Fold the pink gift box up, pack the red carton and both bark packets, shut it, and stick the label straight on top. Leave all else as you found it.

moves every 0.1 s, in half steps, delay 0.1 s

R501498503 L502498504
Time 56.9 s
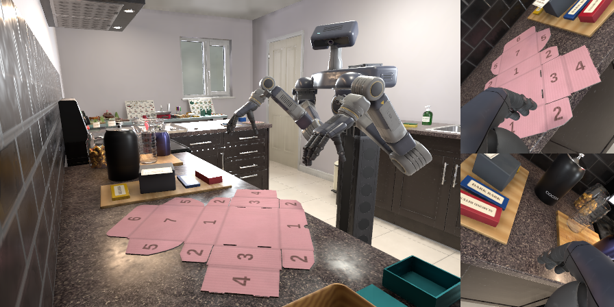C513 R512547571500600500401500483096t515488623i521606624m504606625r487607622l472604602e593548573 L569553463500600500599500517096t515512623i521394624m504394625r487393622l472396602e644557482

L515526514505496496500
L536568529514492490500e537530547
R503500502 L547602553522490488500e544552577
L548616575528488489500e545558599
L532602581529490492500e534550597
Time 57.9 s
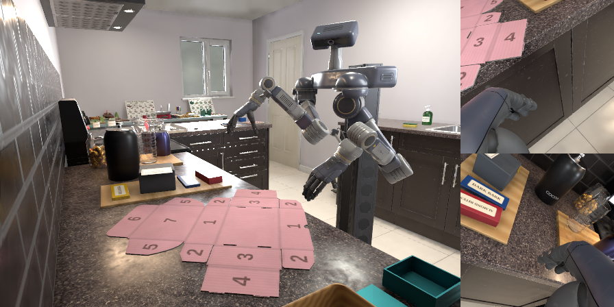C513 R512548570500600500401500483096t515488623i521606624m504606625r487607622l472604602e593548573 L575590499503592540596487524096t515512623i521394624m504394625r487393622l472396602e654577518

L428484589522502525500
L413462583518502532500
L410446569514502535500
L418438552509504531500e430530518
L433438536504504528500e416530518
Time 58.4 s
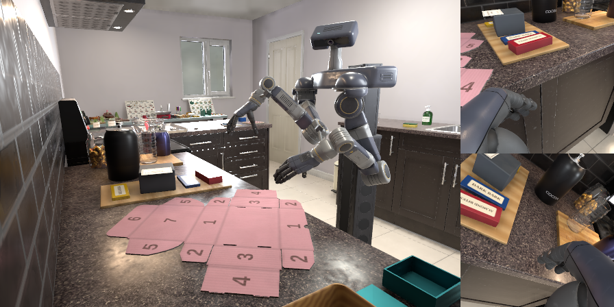C513 R512548570500600500401500483096t515488623i521606624m504606625r487607622l472604602e593548573 L553581521480581555597509521096t515512623i521394624m504394625r487393622l472396602e643586532

L449442522500504523500
L457448516499504521500
L459450517499504521500e366508560
L454438516496504521500e354492557
L446418516491506525500e348476535
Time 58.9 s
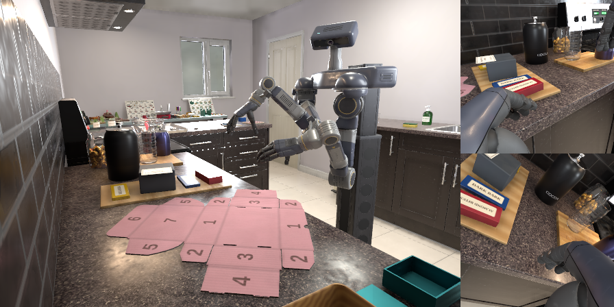C513 R512548570500600500401500483096t515488623i521606624m504606625r487607622l472604602e593549573 L538566527466575557594530518096t515512623i521394624m504394625r487393622l472396602e614592543

L441404515485510528500e358464508
L441394515479512527500e376460477
L444396517472514523500e399458451
L449410518467514515500e418458439
L453428518464514508500e431456436
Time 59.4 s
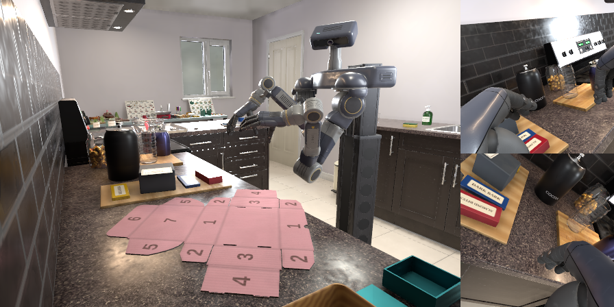C513 R512548571500600500401500483096t515488623i521606624m504606625r487607622l472604602e593549573 L521540530455576546586551499096t515512623i521394624m504394625r487393622l472396602e578583542

L456450517463512498500e442456438
L454472514460508489500e453454435
L449490506457504478500e463452427
L448508493457498471500e469450424
L450522478459490467500e475452442
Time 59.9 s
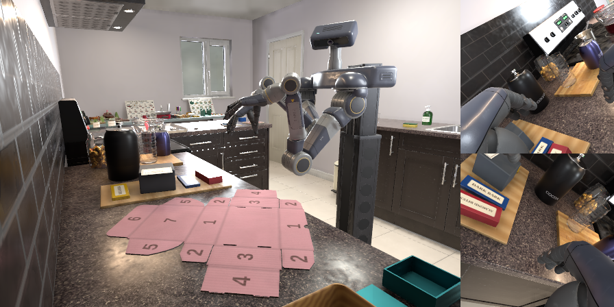C513 R512548571500600500401500483096t515488623i521606624m504606625r487607622l472604602e593549573 L506533530470594513591533474096t515512623i521394624m504394625r487393622l472396602e560567519

L454528464461482464500e475454461
L455528451464476463500e480450457
L466522456471478470500e490458456
L484510476485488486500e497478475
hold
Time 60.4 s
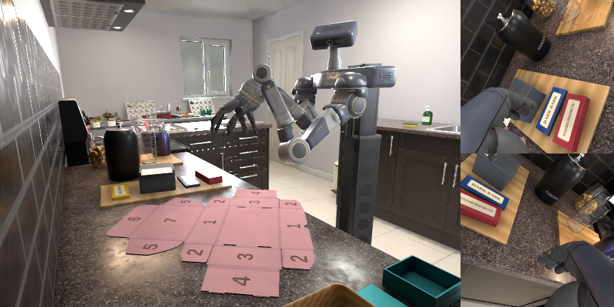C513 R512548570500600500401500483096t515488623i521606624m504606625r487607622l472604602e593549573 L497539518498598483599499486096t515512623i521394624m504394625r487393622l472396602e556555509

hold
hold
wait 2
L502498504
L503496507
hold
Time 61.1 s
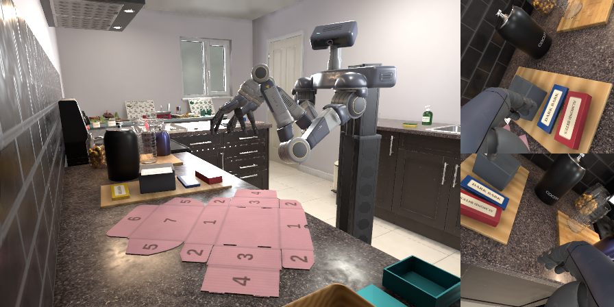C513 R512548570500600500401500483096t515488623i521606624m504606625r487607622l472604602e593549573 L497539518498598483599500485096t515512623i521394624m504394625r487393622l472396602e556556509

L502498504
hold
hold
B501504502
B503512507
B505522513
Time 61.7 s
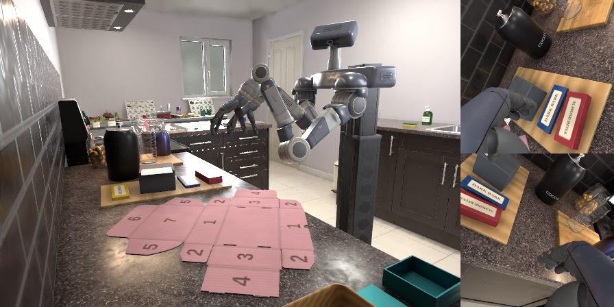C513 R512547570500600500402500483096t515488623i521606624m504606625r487607622l472604602e593549570 L498539518498598483599500486096t515512623i521394624m504394625r487393622l472396602e556556506

B506532519
B508541524
B509548528
R504498498 B510554532
B511558534
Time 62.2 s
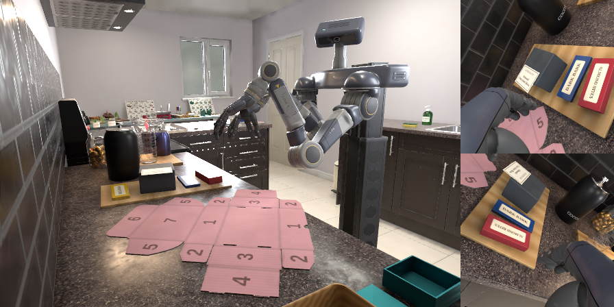C513 R514548538500600500403500474096t515488623i521606624m504606625r487607622l472604602e595549544 L504539485499598483600500495096t515512623i521394624m504394625r487393622l472396602e565556476

B512560536
B511561537
B511561536
B511559535
B511555533
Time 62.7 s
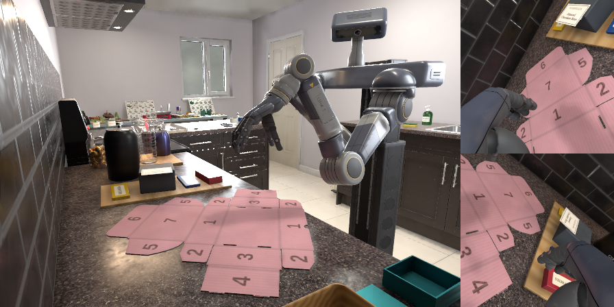C513 R523548489500600500408500461096t515488623i521606624m504606625r487607622l472604602e603549506 L521539435501599483600500508096t515512623i521394624m504394625r487393622l472396602e582556435

B510550530
B508543525
B507535520
B505525515
B503516510
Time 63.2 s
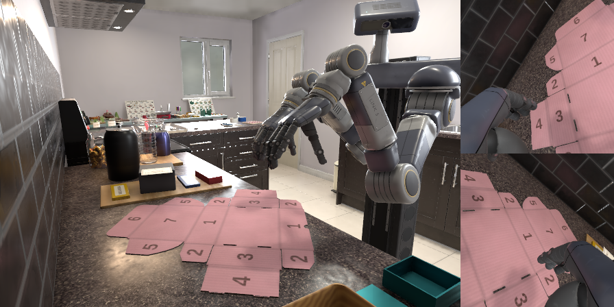C513 R534547455500600501412500452096t515488623i521606624m504606625r487607622l472604602e610549482 L537539401503599483598500518096t515512623i521394624m504394625r487393622l472396602e596556410

hold
hold
hold
hold
hold
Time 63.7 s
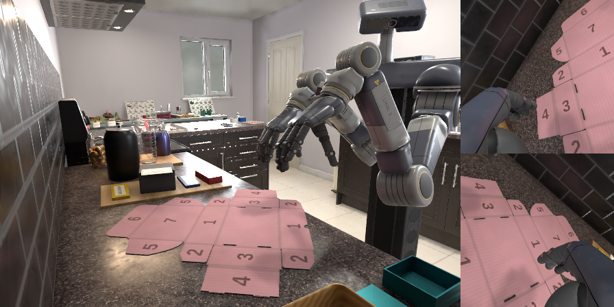C513 R535547453500600500413500451096t515488623i521606624m504606625r487607622l472604602e611549481 L539539399503598483598500519096t515512623i521394624m504394625r487393622l472396602e597556408

hold
hold
hold
hold
hold
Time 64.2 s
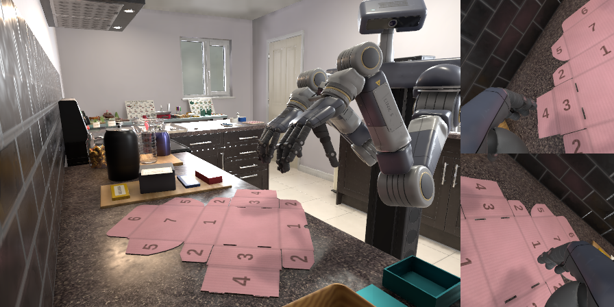C513 R536547452500600500413500451096t515488623i521606624m504606625r487607622l472604602e611549481 L539539398503599483598500519096t515512623i521394624m504394625r487393622l472396602e597556408

hold
Lr500502500
Li501500500m501500500r500520501l501508504
Li502500500r501552487l503537506
Lm502500500r502563457l507561486
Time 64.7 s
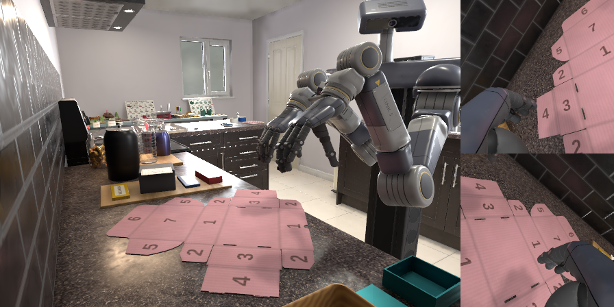C513 R536547452500600500413500451096t515488623i521606624m504606625r487607622l472604602e611549481 L539539398503599483598500519096t515512623i522394624m504394625r487406623l472400605e597556408

Li502500500r502543447l506555457
Lr502515460l504527453
Lr501501486l501504471
Lr500500498l500499493
Lr500500497l501500497
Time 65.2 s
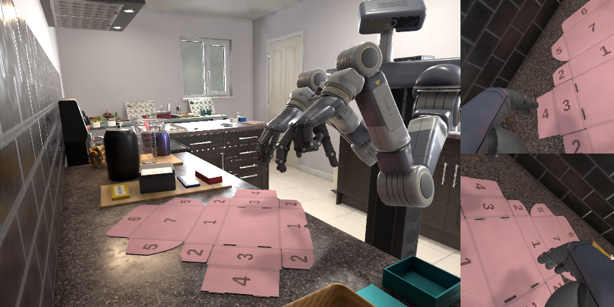C513 R536547452500600500413500451096t515488623i521606624m504606625r487607622l472604602e611549481 L539539398503598483598500519096t515512623i524395624m506394625r490460569l479461562e597556408

Rr500499500 Lr500500498
Ri501500500m501500500r500480501l501492504 Lr500500498
Ri502500500m502500500r501448487l503463506 Lr500500499
Rr502437457l507439486
Ri502500500r502457447l506446461
Rr502485460l505472455
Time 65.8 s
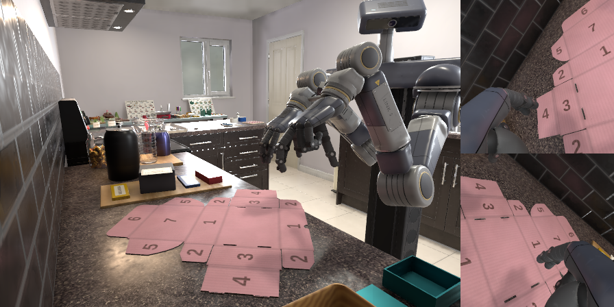C513 R536547452500600500413500451096t515488623i523605624m506606625r489541584l478544591e611549481 L539539398503598483598500519096t515512623i524395624m506394625r490460567l479461560e597556408

Rr501498486l501495473
Rr500500498l500500491
Rr500500498
R501496503r500500498l500500498
R499492502499498502500r500500498
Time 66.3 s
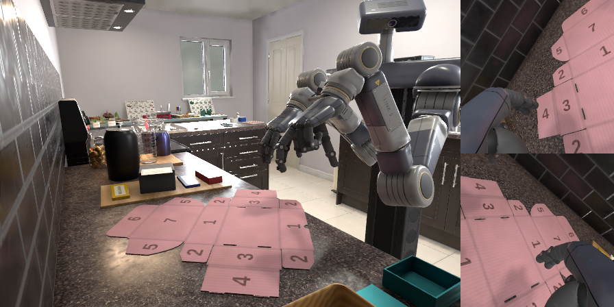C513 R536547452500600500413500451096t515488623i524605624m506606625r490540568l479538563e611548481 L539539398503598483598500519096t515512623i524395624m506394625r490460567l479461560e597556408

R497484501499496506500r500500498l501500498e491504499
R496476500498496511500l501500498e484508499
R496470500497494512500e482506498
R496462500496492514500l500500499e479506496
R496456500498490518500e473506497
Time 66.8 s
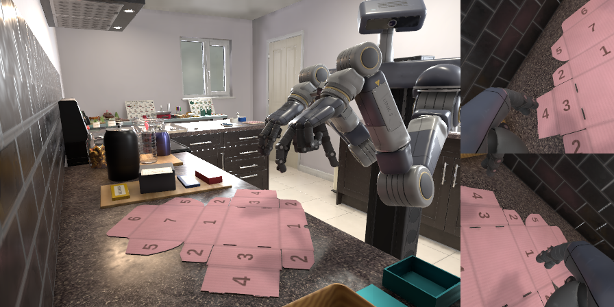C513 R534540451490600498416491447096t515488623i524605624m506606625r490540566l479539561e607550480 L539539398503598483598500519096t515512623i524395624m506394625r490460567l479461560e597556408

R497452498499490521500l500501499e469508497
R498446496500488523500e466508498
R502444497500486526500e463510498
R508442495501484529500e460510501
R512444496504482531500e456512503
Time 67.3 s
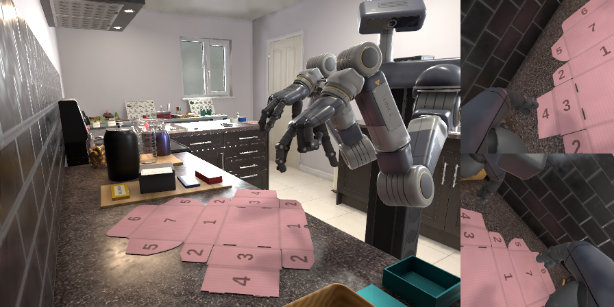C513 R533526449468595496427473437096t515488623i524605624m506606625r490540566l479539560e598552480 L539539398503598483598500519096t515512623i524395624m506394625r490460567l479461560e597556408

R515444495508480533500e451510503
R520448494508480536500e450510504
R525450490508478536500e446510507
R526452485508478536500e439506507
R524454480508478536500e431502509
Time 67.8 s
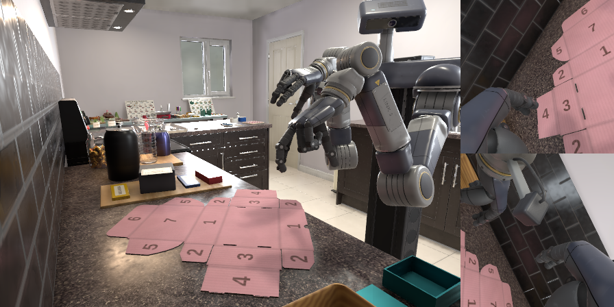C513 R537512446442581495450459423096t515488623i524605624m506606625r490540566l479539560e588554481 L539539398503598483598500519096t515512623i524395624m506394625r490460567l479461560e597556408

R521458473505478534500e422496512
R516460467502476532500e409488517
R507468462500476526500e397482525
R498482461503476518500e394474533
R492498464505478510500e396470541
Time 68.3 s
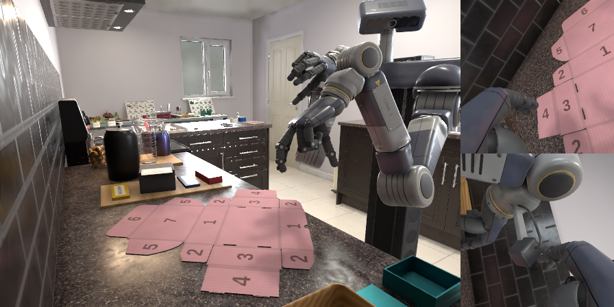C513 R540501435422560482483453413096t515488623i524605624m506606625r490540566l479539560e559550487 L539539398503599483598500519096t515512623i524395624m506394625r490460567l479461560e597556408

R489518469507482504500e397468551
R483538475511484497500e403466562
R478558482515488488500e411462567
R477574488515494479500e419458570
R475588499518500471500e431456570
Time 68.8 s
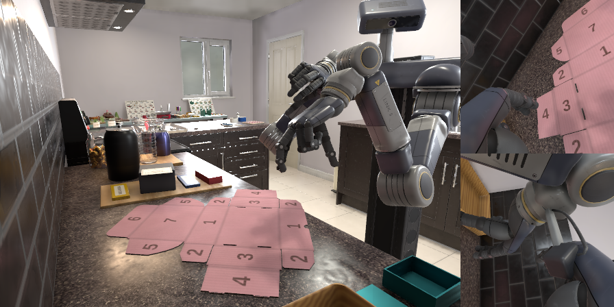C513 R535515428428566481492465407096t515488623i524605624m506606625r490540566l479539560e534540503 L539539398503598483598500519096t515512623i524395624m506394625r490460567l479461560e597556408

R472594511518508464500e442456567
R472596523517518461500e452454562
R471594531515524460500e461454558
R468588539513530461500e469454554
R467580545512534462500e474460552
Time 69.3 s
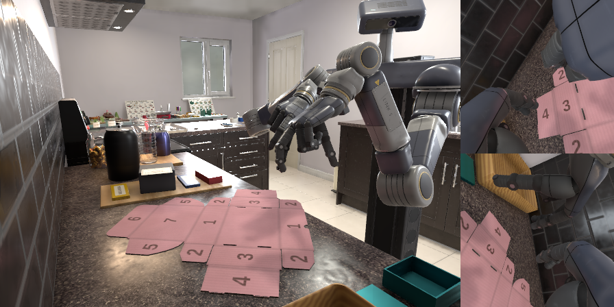C513 R527542435454589504466487407096t515488623i524605624m506606625r490540566l479539560e522527520 L539539398503598483598500519096t515512623i524395624m506394625r490460567l479461560e597556408

R467570550509538466500e479462548
R468560551509538470500e486462538
R471552550509538475500e489468533
R476542546507534478500e491470530
R479532541504530482500e493480526
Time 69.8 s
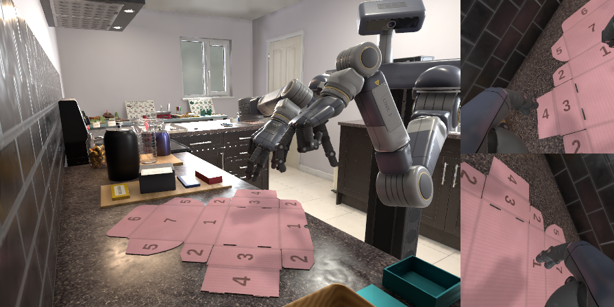C513 R520559449484596522435507424096t515488623i524605624m506606625r490540566l479539560e518518531 L539539398503598483598500519096t515512623i524395624m506394625r490460567l479461560e597556408

R483524534503524488500e496484521
R489518526503518492500e498486515
R492510516503512495500e500490504
hold
hold
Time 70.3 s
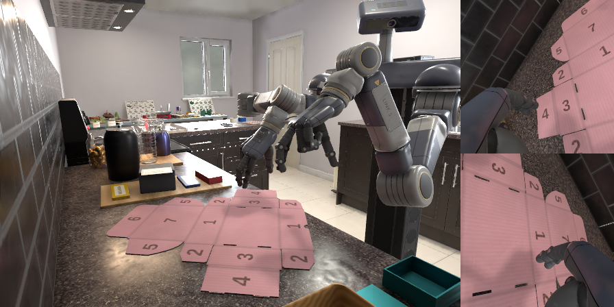C513 R517563455496596526425514435096t515488623i524605624m506606625r490540566l479539560e517515535 L539539398503598483598500519096t515512623i524395624m506394625r490460567l479461560e597556408

hold
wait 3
R502498504
hold
R503498502
hold
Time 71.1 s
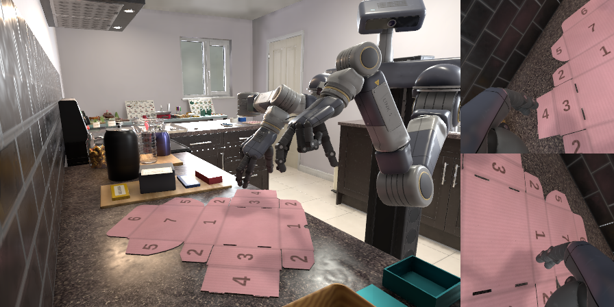C513 R517563455495596526425514435096t515488623i524605624m506606625r490540566l479539560e517515535 L539539398503598483598500519096t515512623i524395624m506394625r490460567l479461560e597556408

hold
R502500501t500501500i500499500m500499500 L498502499t500499500i500501500m500501500
R502508501t500509501i500488501m500491500 L483512494501504498500t500491501i500512501m500509500
R502518501t500512501i500485501m500488500 L466522486499508497500t500488501i500515501m500512500
R502522501498500499500t500514501i500487500m500488500 L457528482499508497500t500486501i500513500m500512500
R502520501t500512500i500496500m500488500 L457530482499508497500t500488500i500505500m500512500
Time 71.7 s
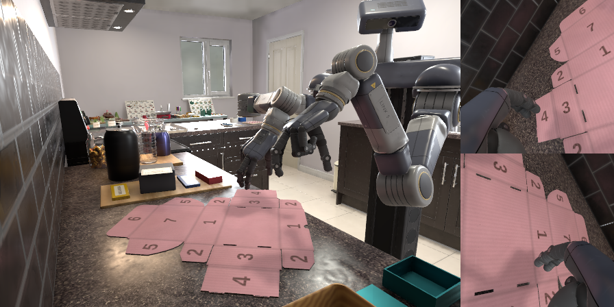C513 R518565455496596526425514435082t515498624i524592625m506597625r490540566l479539560e517517535 L534542396504598483599498516082t515502624i524408625m506403625r490460567l479461560e597556409

R502518501t500505500i500495500m500495500 L457528482499508497500t500496500i500505500m500505500
R502518501t500505500i500496500m500495500 L457526482499510497500t500495500i500504500m500505500
R502518501t500505500i500498500m500499500 L458528481499510497500t500495500i500502500m500501500
R502518501t501516499i499495500m500494499r500501498l500500498 L459528482499508497500t501484499i499505500m500506499r500499498l500499498
R502516501t500503500i500497500m500498500r500501500l500499500 L458528484499508497500t500496500i500503500m500502500r500499499l500499500
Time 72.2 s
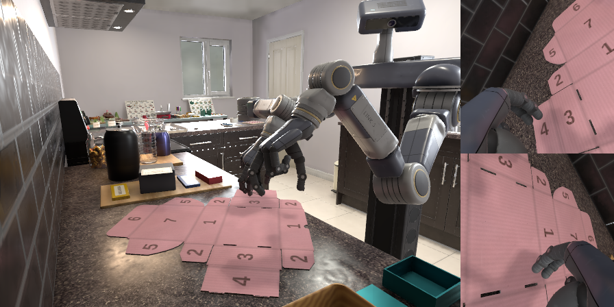C513 R518571455496597526425514435063t515509624i524587625m506588625r490540566l479539560e517520535 L521551390507598483600494507064t515491624i524414625m506412625r490460567l479461559e595554409

R502514501t500497500i500499500 L457528482499508497500t500503500i500501500l500500501
R502514501r500500501l500500501 L457528482499508497500i500498500r500500501
R502514501i500502500e500504500 L457528482500508500500i500498500
R503512502 L458528484500508500500
R503510502 L459528482499508497500
